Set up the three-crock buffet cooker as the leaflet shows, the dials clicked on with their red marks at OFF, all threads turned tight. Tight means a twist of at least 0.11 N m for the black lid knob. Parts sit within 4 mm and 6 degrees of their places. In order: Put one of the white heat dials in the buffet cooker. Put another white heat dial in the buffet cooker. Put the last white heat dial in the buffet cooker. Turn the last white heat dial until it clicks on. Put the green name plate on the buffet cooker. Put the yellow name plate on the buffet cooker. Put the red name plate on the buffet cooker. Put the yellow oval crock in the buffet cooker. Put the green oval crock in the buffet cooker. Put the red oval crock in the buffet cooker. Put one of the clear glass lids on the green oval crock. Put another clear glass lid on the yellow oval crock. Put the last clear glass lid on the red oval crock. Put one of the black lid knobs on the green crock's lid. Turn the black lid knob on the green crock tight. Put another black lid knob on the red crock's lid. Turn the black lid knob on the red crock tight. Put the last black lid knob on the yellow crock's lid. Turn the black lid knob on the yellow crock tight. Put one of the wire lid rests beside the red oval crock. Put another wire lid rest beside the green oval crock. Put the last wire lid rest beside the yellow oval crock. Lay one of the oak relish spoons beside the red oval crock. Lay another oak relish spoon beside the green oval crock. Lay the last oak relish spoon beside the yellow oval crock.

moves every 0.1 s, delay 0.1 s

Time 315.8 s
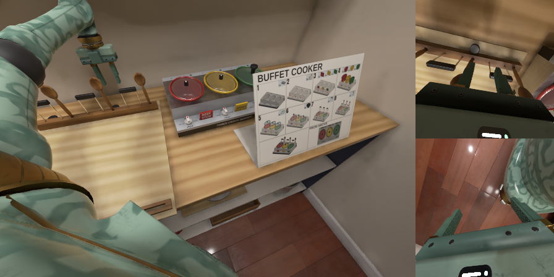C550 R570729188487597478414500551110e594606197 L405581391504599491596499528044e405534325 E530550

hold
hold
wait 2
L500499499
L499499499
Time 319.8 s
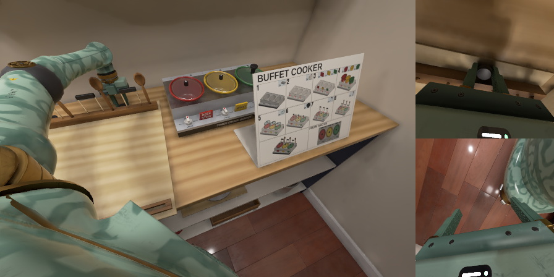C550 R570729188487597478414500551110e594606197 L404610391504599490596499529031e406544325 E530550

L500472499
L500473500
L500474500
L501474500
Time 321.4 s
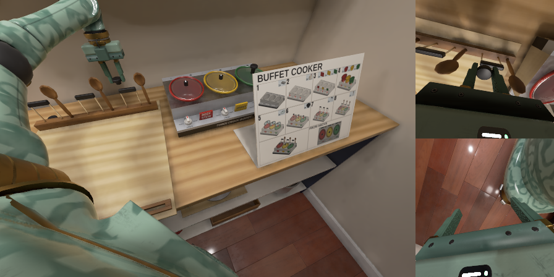C550 R570729188487597478414500551110e594606197 L417577384503600491596499528031e398533319 E530550

L530499470
L541498489499499499500
L547497505
L548496514500499500500
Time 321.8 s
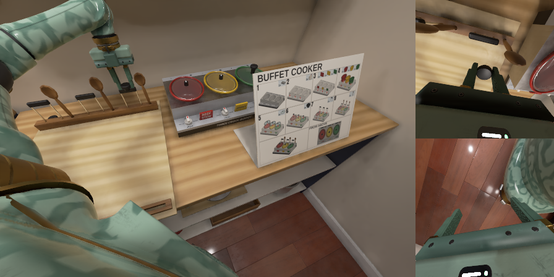C550 R570729188487597478414500551110e594606197 L433576377504599491596499529031e397533319 E530550

L548496517500498500500
L548496518
L548496518
L548496517501499500500
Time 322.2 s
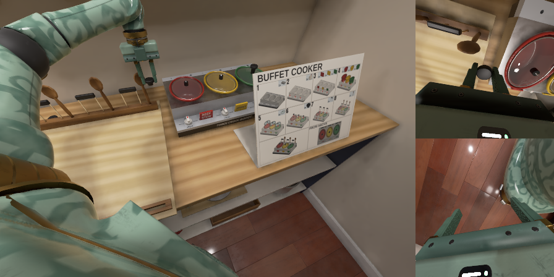C550 R570729188487597478414500551110e594606197 L453575384504599490595500531031e413530329 E530550

L547496517
L547495518501499500500
L542496516501499500500
L534497512501499500500
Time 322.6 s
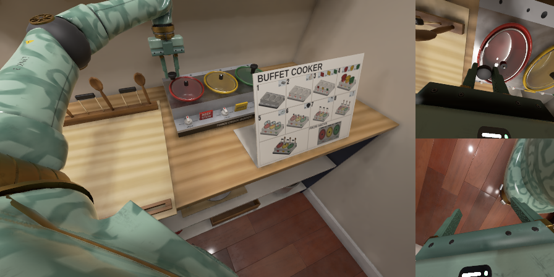C550 R570729188487597477414500551110e593606197 L473573391503599490595500532031e434528336 E530550

L522498508
L514498505
L506499503
L502499501
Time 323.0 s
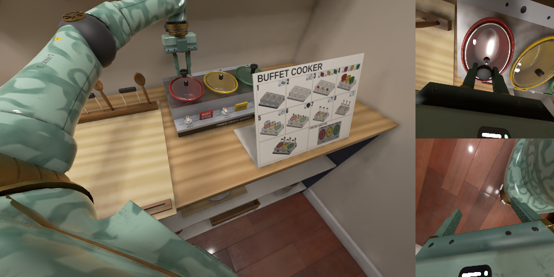C550 R570729188487597478414500551110e594606197 L480573394503599490595500533031e443528337 E530550

hold
hold
hold
L499506501500498500500
L500511501500496499500
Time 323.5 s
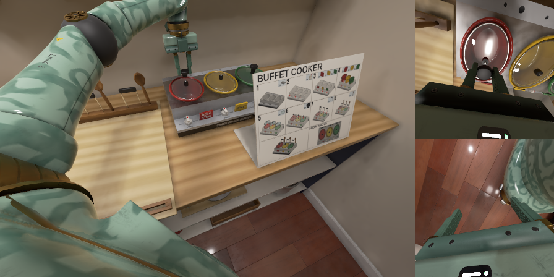C550 R570729188487597478414500551110e594606197 L480574394504599490594500534031e443528337 E530550

L500511501
L500508500500499499500
L500507500
L500506499
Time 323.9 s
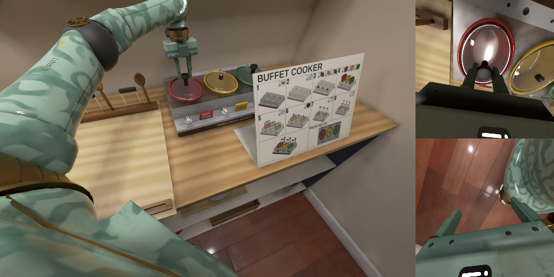C550 R570729188487597478414500551110e594606197 L480578395505599490593499536031e442530337 E530550

L500504499e499498500
hold
hold
hold
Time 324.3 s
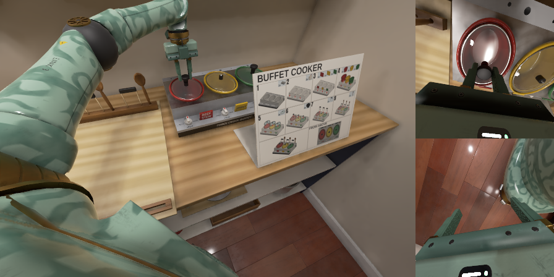C550 R570729188487597478414500551110e593606198 L480578395505599490593499536031e442530337 E530550

L500502500500500500513
hold
hold
hold
L500498499503500501500
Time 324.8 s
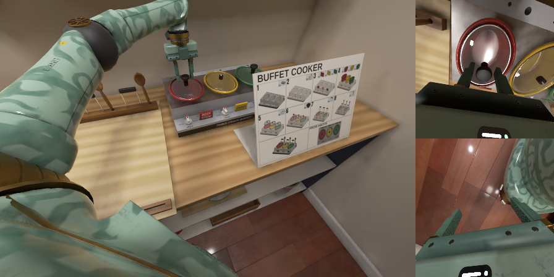C550 R570729188487597478414500551110e594606197 L480579395505599490593499537044e442530337 E530550

L500497498508500503500
L500496497509500504500
hold
hold
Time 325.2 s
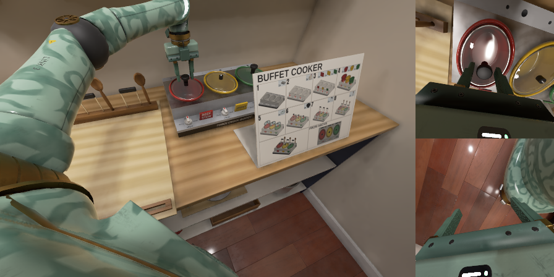C550 R570729188487597478414500551110e594606198 L481578394501600500593499537044e437528336 E530550

hold
L500500500500500500460
L500499499500500500460
L500499499500500500460
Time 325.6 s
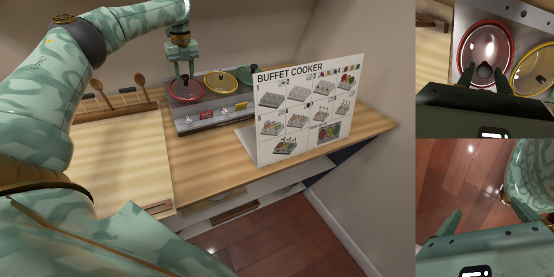C550 R570729188487597478414500551110e594606197 L481578394501600500593499537033e437528336 E530550

L500499500500500500490
L500499500500500500490
L500499499500500500490
hold
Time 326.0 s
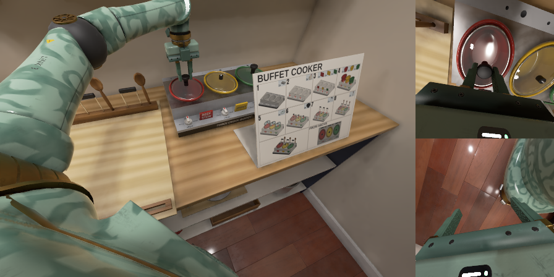C550 R570729188487597478414500551110e594606197 L481578394501600500593499537032e437528336 E530550

hold
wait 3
L500500500500523500500
L500501500500546500500
L499502499500554500500
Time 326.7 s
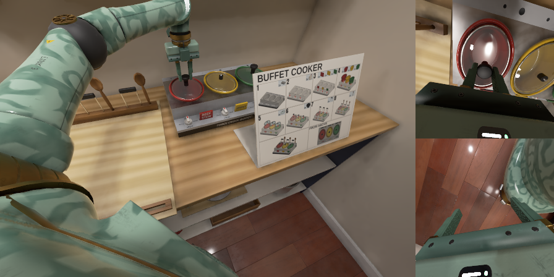C550 R570729188487597478414500551110e594606197 L481578394501600500599499514031e437530337 E530550

L499502499500555500500
L499503499500556500500
L499504500500555500500
L499504500499555500500
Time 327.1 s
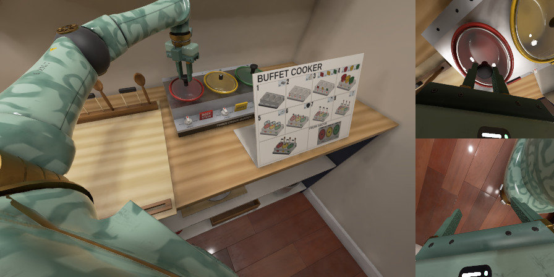C550 R570729188487597478414500551110e593606198 L481578394501600500578499437031e436534337 E530550

L499505500499556501500
L499505500500555501500
L499505500500555500500
L499505500500555500500
